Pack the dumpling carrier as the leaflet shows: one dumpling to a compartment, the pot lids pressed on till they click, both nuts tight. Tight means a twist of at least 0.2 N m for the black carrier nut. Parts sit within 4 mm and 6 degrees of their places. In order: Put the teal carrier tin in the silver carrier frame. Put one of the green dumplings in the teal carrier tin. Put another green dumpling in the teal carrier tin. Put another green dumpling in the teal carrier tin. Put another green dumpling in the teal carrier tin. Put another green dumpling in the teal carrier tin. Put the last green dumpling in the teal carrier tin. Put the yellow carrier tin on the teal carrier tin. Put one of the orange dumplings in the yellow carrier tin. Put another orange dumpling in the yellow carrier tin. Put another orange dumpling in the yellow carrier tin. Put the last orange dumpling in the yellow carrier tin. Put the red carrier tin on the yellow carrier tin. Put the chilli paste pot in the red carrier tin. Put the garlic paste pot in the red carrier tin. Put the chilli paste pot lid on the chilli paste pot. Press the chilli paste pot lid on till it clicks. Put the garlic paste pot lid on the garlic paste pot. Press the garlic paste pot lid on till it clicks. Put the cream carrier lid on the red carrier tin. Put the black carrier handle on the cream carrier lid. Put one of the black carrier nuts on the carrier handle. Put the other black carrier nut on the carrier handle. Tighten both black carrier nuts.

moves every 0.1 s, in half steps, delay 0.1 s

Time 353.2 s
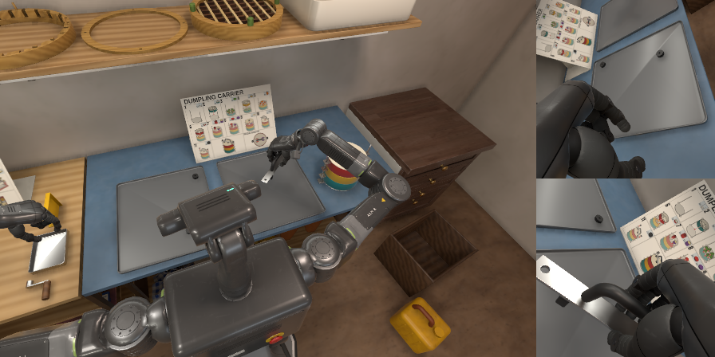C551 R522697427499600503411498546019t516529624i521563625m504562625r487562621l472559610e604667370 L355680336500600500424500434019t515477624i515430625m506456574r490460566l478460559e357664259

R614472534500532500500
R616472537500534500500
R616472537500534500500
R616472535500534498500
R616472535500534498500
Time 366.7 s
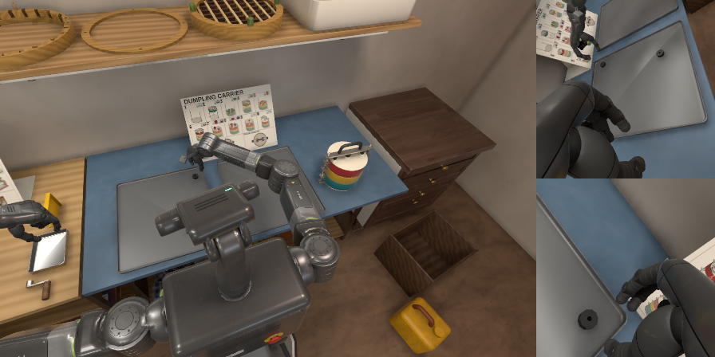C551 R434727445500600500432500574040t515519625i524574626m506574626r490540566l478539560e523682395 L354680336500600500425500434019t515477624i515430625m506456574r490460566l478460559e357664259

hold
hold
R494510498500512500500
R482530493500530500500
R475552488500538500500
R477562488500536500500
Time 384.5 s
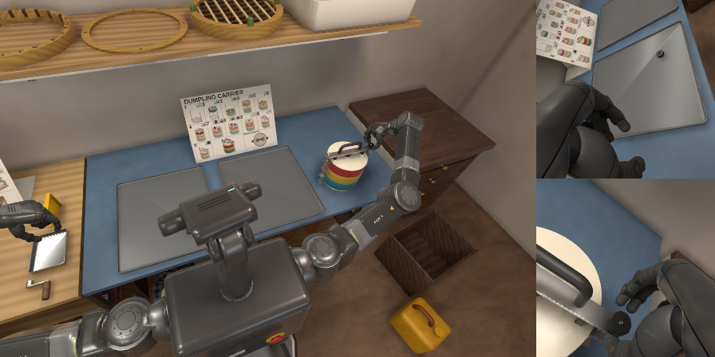C551 R621699459500600500470500595035t516522625i523572626m506571625r490541563l478539558e608667365 L355680336500600500424500434019t515477624i515430625m506456574r490460566l478460559e357664259

Rr500500502l501500501
R498496500
R498478500l500500501
R498456500r500499501
R496428500
R488410495
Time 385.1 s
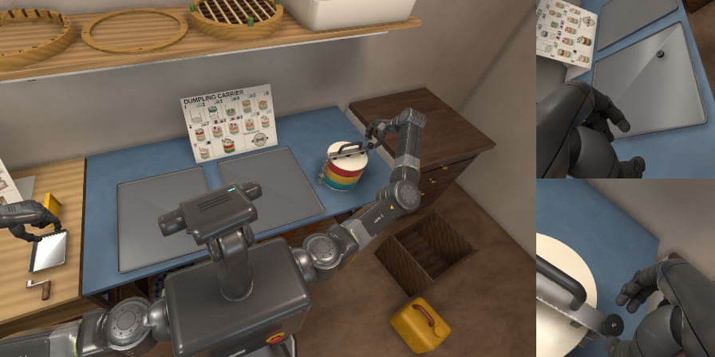C551 R621693459500600500470500595035t516522625i523572626m506571625r490541566l478539559e607666366 L355680336500600500424500434019t515477624i515430625m506456574r490460566l478460559e357664259

R455406481
R422422464
R393464450
R382504443500502500500
R374532439498502502500
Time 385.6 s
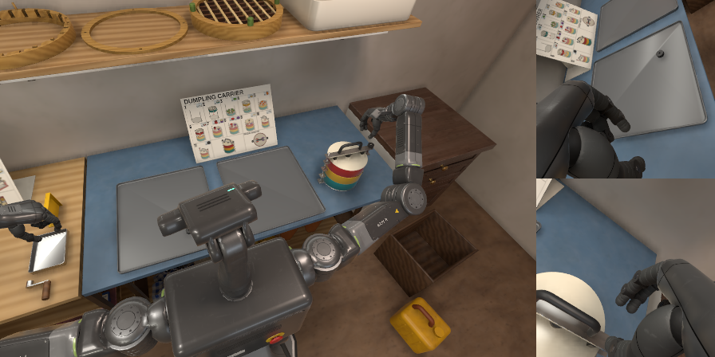C551 R605677452501600501470500596035t516522625i523572626m506571625r490540566l478539559e609664362 L355680336500600500424500434019t515477624i515430625m506456574r490460566l478460559e357664259

R370540438
R368542440
R366542440498502502500
R366540438
R368540438
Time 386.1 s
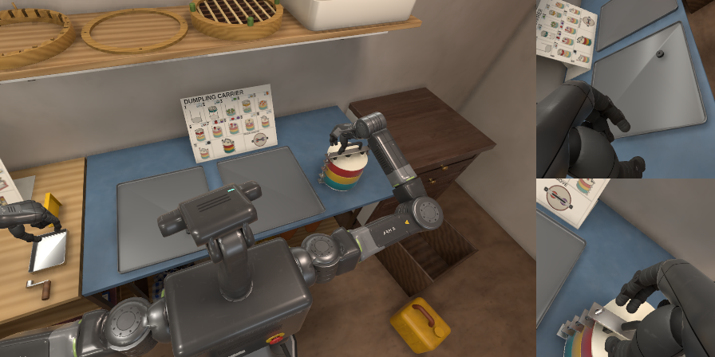C551 R574687437501600500472500596035t516522625i523572626m506571625r490540566l478539559e616664350 L355680336500600500424500434019t515477624i515430625m506456574r490460566l478460559e357664259

R368540440
R368540440500502502500
R370538440
R370538440e469512562
R370538440e454512575
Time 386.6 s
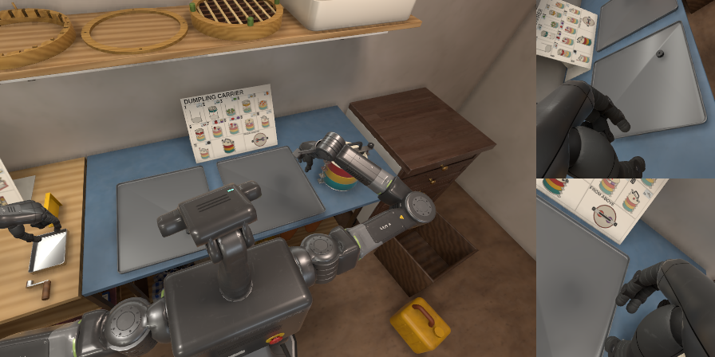C551 R542696422500600501474499596035t516522625i523572626m506571625r490540566l478539559e614666354 L355680336500600500424500434019t515477624i515430625m506456574r490460566l478460559e357664259

R370538440498502500500e439516590
R370540440498502500500e418522600
R372538442
R372536442500502500500
R374538441
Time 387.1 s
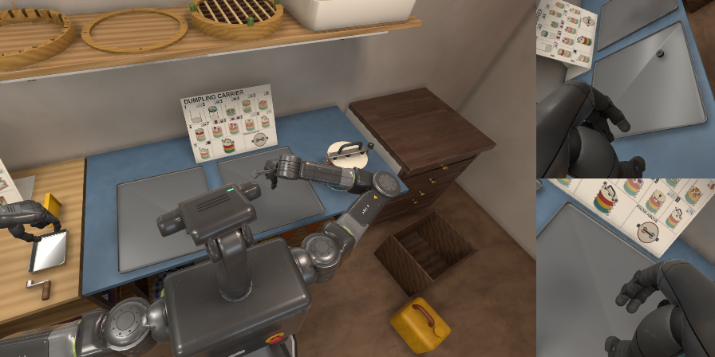C551 R510706407500600500474500597035t516522625i523572626m506571625r490540566l478539559e598671376 L355680336500600500424500434019t515477624i515430625m506456574r490460566l478460559e357664259

R370538438
R372538438500502502500e345530569
R372536440e342508555
R372536438500502500500e336474542
R374536441e340452528
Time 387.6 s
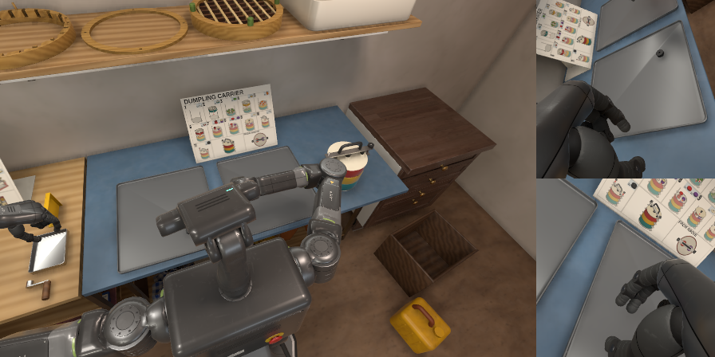C551 R479715392500600500476500597035t516522625i523572626m506571625r490540566l478539559e562678395 L354680336500600500424500434019t515477624i515430625m506456574r490460566l478460559e357664259

R374536439500502500500e337446510
R376538439e340472492
R380534443e353502477
R399530451e380520471
R423520462500502502500e412518471
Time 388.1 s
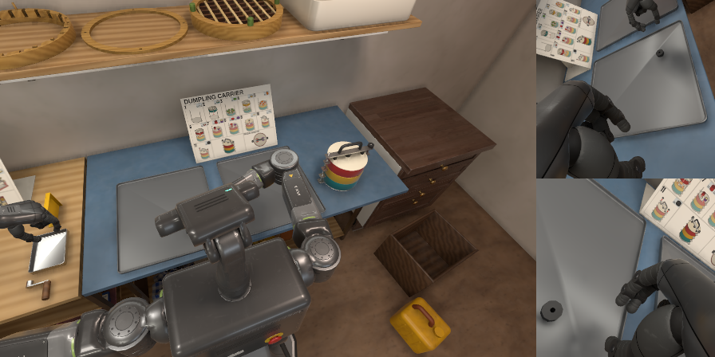C551 R448725378501600500478500597035t516522625i523572626m506571625r490540566l478539559e523670397 L354680336500600500425500434019t515477624i515430625m506456574r490460566l478460559e357664259

R456510477
R485504491500500502500
hold
R504498500
hold
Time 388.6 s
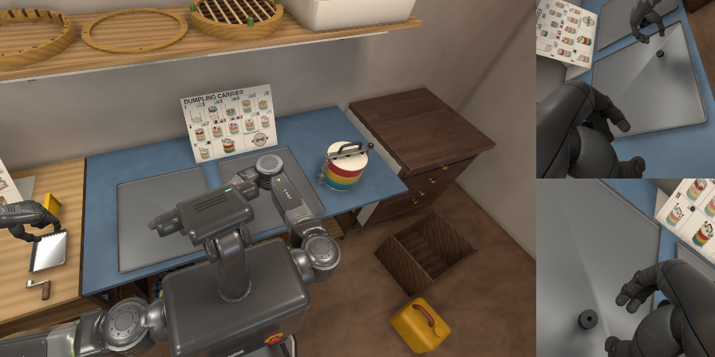C551 R440727374500600500478500598035t516522625i523572626m506571625r490540566l478539559e511673393 L355680336500600500424500434019t515477624i515430625m506456574r490460566l478460559e357664259

hold
hold
R504498500
hold
hold
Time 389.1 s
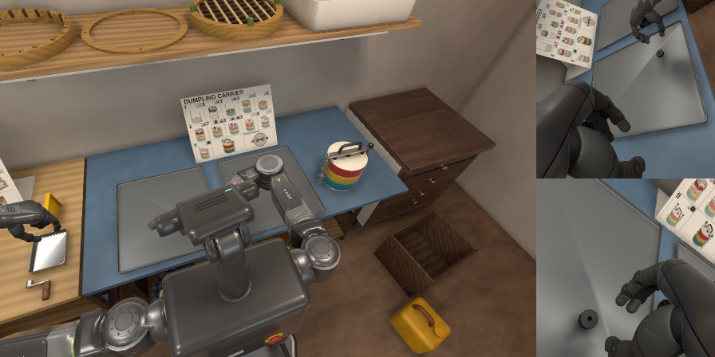C551 R440727374500600500478500598035t516522625i523572626m506571625r490540566l478539559e511673393 L354680336500600500425500434019t515477624i515430625m506456574r490460566l478460559e357664259

hold
R490518501t499498500i500502500m500502501
R478540504i500503500m500503501
R474560504t500498500m500503500
R480560503
R490554501t500499500
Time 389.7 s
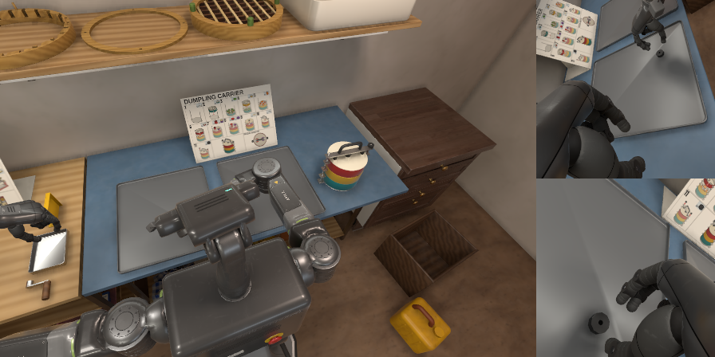C551 R436734374500600500478500598039t515520625i523574626m506574626r490540566l478539559e509677391 L354680336500600500424500434019t515477624i515430625m506456574r490460566l478460559e357664259

R498540500e492516495
R502520500
R502506500
hold
hold
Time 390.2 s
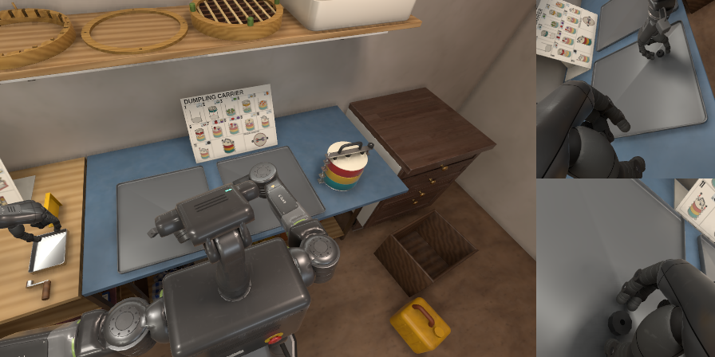C551 R435743375500600500478500598040t515519625i523575626m506575625r490540566l478539559e507681390 L354680336500600500425500434019t515477624i515430625m506456574r490460566l478460559e357665259

hold
Rt500506500i500494500m500495500
hold
Ri500494500m500495500
Rt500505500i500494500m500495500
Rt500504500i500494500m500495500
Rt500505500i500494500m500495500
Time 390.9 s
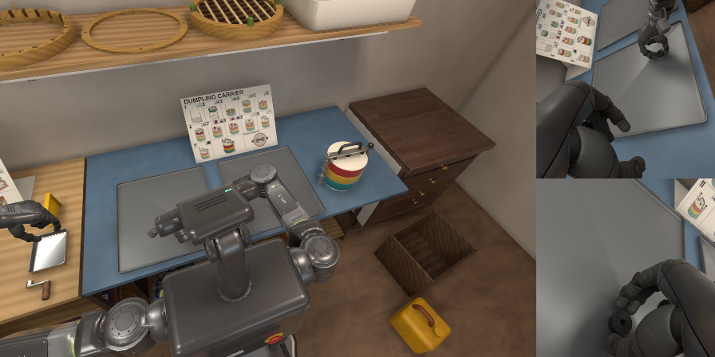C551 R435743375500600500478500598027t515526625i524567626m506568625r490540566l478539559e507681390 L354680336500600500424500434019t515477624i515430625m506456574r490460566l478460559e357665259

Rt500505500i500493500m500495500
Rt500500499i500498499m500498500
Rt500505498i500497498m500499499
Rt501510497i499496498m500497498r500500497l501500498
Rt501512497i499495499
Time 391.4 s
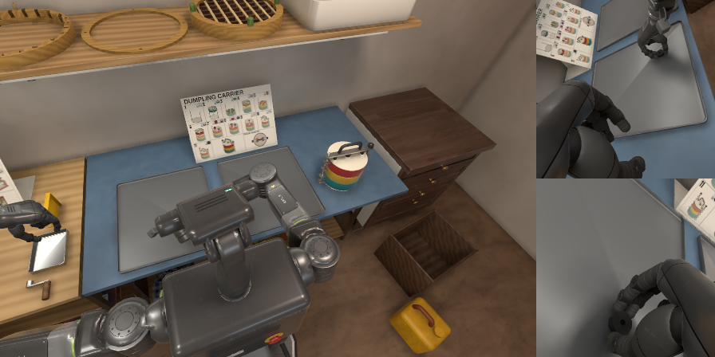C551 R435743375500600500478500598021t515527624i524562625m506564625r490540566l478539559e507681390 L354680336500600500424500434019t515477624i515430625m506456574r490460566l478460559e357665259

Rm500496499r500500497l501500497
Rr500500497
Ri499494498l501500498
Rr500500497l500500498
hold
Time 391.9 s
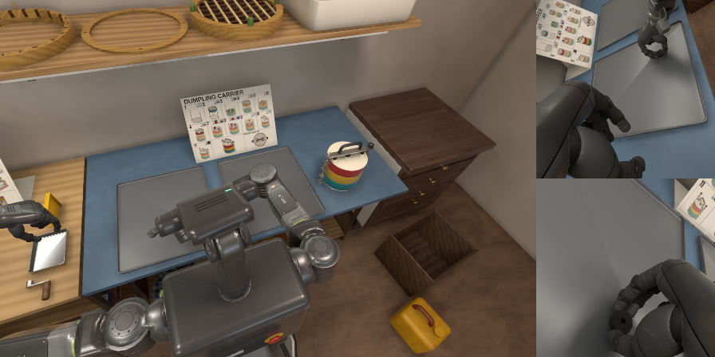C551 R435743375500600500478500598019t515529624i524562626m507565625r490540561l479539556e507681390 L354680336500600500424500434019t515477624i515430625m506456574r490460566l478460559e357665259

Rr500501497l500500498
R502494498
R504474498m500495498r500501498l500501498
R510450503
R537430517500506500500
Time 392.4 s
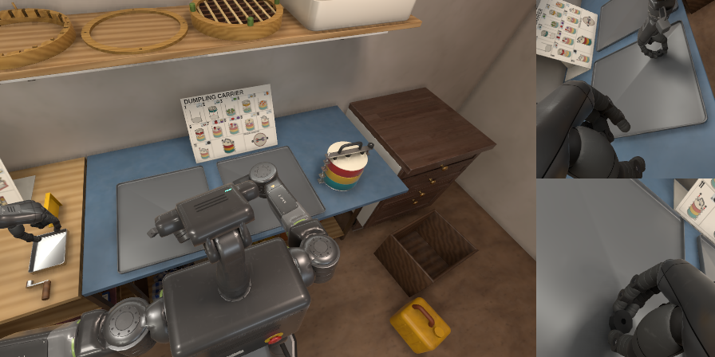C551 R435741374500600500478500598019t515529624i524562625m507564625r490541558l479540553e508680390 L354680336500600500424500434019t515477624i515430625m506456574r490460566l478460559e357665259

R568424533500510500500r499501499l500501499
R599434549500514500500e588458533
R618448559500516500500e608438532
R628458562500518500500r500502499l500501499e623438525
R628458562500518500500e627452513
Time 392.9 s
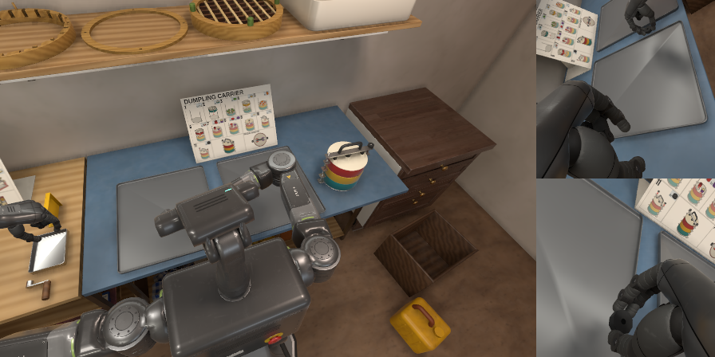C551 R452726383500600500486500599019t515529624i524562625m507564625r490542557l478541552e524670397 L355680336500600500424500434019t515477624i515430625m506456574r490460566l478460559e357664259

R628458562500520500500e632468502
R630458562498520498500e639472492
R628458560498518498500e638478480
R630458562500518498500e637478466
R628456562500518500500
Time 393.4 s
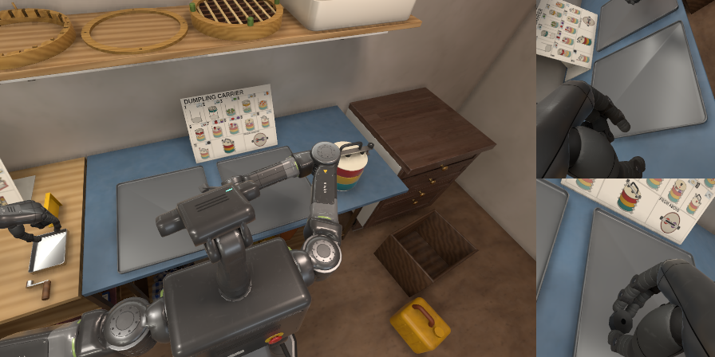C551 R483716398500600500502500600019t515529624i524562625m507564625r490543556l478542551e558661397 L354680336500600500425500434019t515477624i515430625m506456574r490460566l478460559e357665259

R628458563500518500500
R628460562500518500500
R628458563500520498500
R626458561500518498500
R628458563500518498500
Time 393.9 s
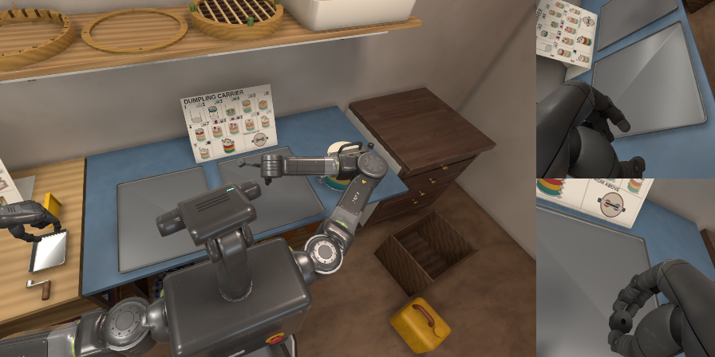C551 R514706414500600500518500598019t515529624i524562625m507564625r490543556l478542551e589659383 L355680336500600500424500434019t515477624i515430625m506456574r490460566l478460559e357664258

R630458562502518500500
R628460562502520500500
R626460561500520500500
R628458563500518500500
R626458563500518500500
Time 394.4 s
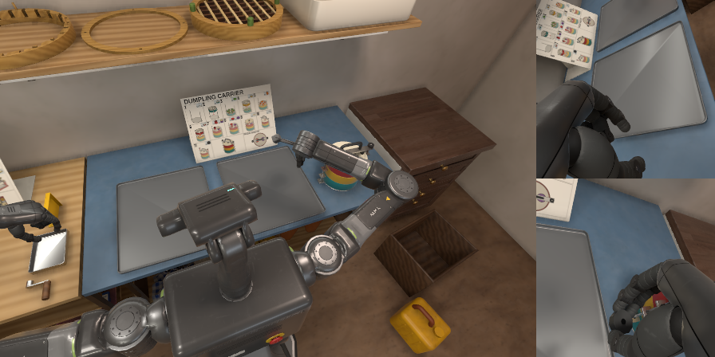C551 R545696429500600500533500594019t515529624i524562625m507564625r490543556l478542551e605661368 L355680336500600500424500434019t515477624i515430625m506456574r490460566l478460559e357664258

R622460561502518498500
R601468549502516498500
R576474536502512498500
R543486521
Rt502510498m499495498
